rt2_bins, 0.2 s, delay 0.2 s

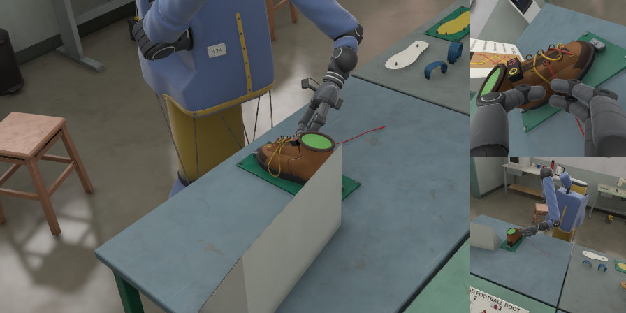R 733 -73 890, 32 -75 -57, -75 16 -64, 6, tips 0 -15 158, 15 14 160, -15 14 160. Base. Camera 1942 -879 1911, -73 35 -59, 49 87 -9

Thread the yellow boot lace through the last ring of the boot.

0 128 128 128 128 128 128 244 128 128 128 128 128 128 128 128 128 128 128 128
